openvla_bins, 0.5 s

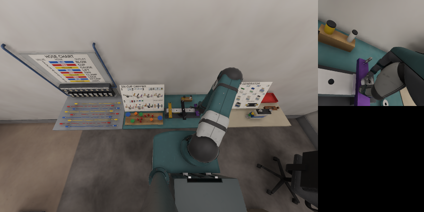R 381 25 1054, 0 47 88, 48 -78 41, 13, tips 16 28 125, 15 66 126, 7 44 73. Head 0 62. Camera 1037, 0 -47 -88

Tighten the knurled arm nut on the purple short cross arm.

128 128 128 128 128 128 17 113 134 127 142 122 127 128 128 128 128 128
